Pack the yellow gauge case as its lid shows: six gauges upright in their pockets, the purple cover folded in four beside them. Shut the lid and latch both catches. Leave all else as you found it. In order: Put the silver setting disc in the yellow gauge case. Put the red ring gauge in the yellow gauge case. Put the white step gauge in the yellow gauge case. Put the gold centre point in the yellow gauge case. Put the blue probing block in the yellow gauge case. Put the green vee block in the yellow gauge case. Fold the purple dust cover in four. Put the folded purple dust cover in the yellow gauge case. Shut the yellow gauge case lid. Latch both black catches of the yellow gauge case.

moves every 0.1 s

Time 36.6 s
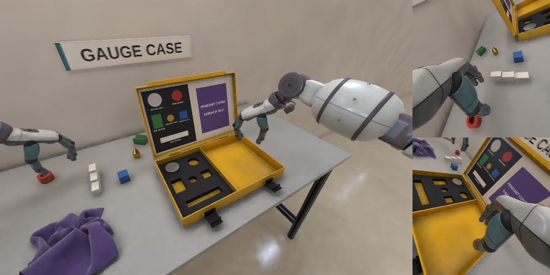C535 R544602399500600500410500543055t522520653i530596654m506596654e634560300 L361612370500600500455500411069t521487653i534397654m509397655e331537238 E500535

L448502502
L459503502500499501500
L474503501
L488501501
hold
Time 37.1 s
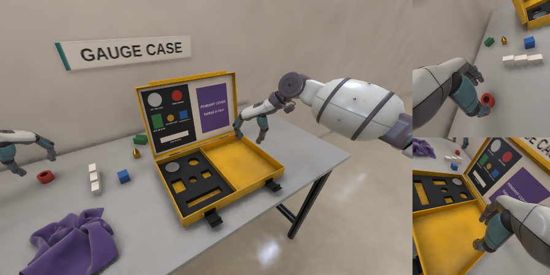C535 R544602399500600500410500543055t522520653i530596654m506596654e634560300 L342613370500600500456500410069t521487653i534397654m509397655e331537238 E500535

hold
hold
L497510503t500498500i500502500m500502500
L493520505t500495500i500505500m500505500
L493526504t500494500i500503500m500503500
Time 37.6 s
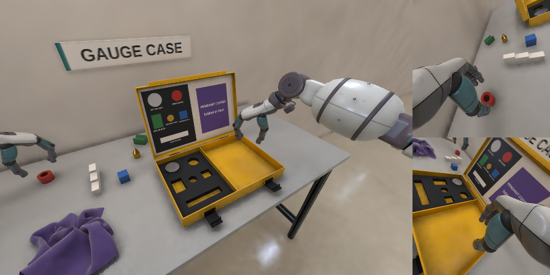C535 R544602399500600500410500543055t522520653i530596654m506596654e634560300 L341617371499600500456500410066t521485653i534399655m509399655e332537240 E500535

L496524503t500499500
L499523501t500499500i500501500m500501500
L500520500t500493499i499505500m500505499
L500513499t500499500i500501500m500502500
Lt500501500
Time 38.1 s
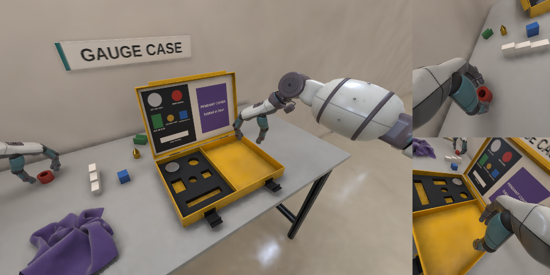C535 R544602399500600500410500543055t522520653i530596654m506596654e634560300 L340627372499600500456500410055t522479653i533404655m509403654e333539243 E500535

hold
Lm500499500
hold
Lt500497500i500504500m500504500
Lt500493500i500507500m500508500
Lt500490500i500510500m500511500
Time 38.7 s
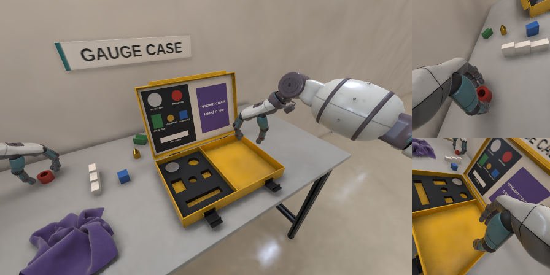C535 R544602399500600500410500543055t522520653i530596654m506596654e634560300 L340627371499600500456500410053t521479653i534405655m509406655e332539243 E500535

Lt500489500i500511500m500505500
Lt500497500i500505500m500505500
Lt500502500i499500500m500501500
Lt500494498i499502499m500505498
Lt501485497i499506498m500508497
Lt502479496i499509498m500510497
Lt502481496
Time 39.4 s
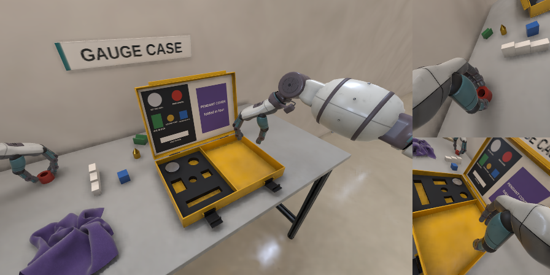C535 R544602399500600500410500543055t522520653i530596654m506596654e634560300 L340628371499600500456500410037t522471653i533414654m509413654e333539243 E500535

L500492500t501480496i499510498m499511497
L500479501
L500465501
L501454500
L508454499
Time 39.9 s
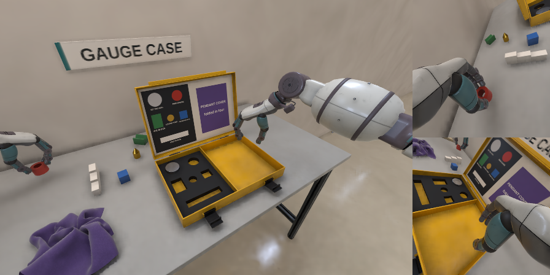C535 R544602399500600500410500543055t522520653i530596654m506596654e634560300 L340613372499600501456500410037t521472653i533415654m509414654e332537240 E500535

L520459498e498496493
L535472498e498500494
L548486497e500498497
L555496497e500498501
L558499497e501497503
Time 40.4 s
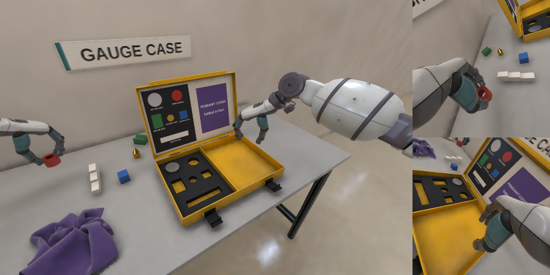C535 R544602399500600500410500543055t522520653i530596654m506596654e634560300 L361604371499600500456500410037t521472653i533415654m509414654e331535238 E500535

L558499497
L558499497
L557499497
L557500497500500500500
L557499497
